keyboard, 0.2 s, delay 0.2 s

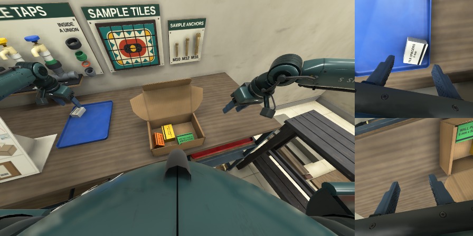R 225 348 339, -22 94 26, -95 -14 -27, 55. L -557 426 452, -11 98 18, -99 -12 8, 71. Base. Head 0 50. Camera 1311, 0 77 64, 100 0 0

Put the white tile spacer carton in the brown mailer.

L> f1
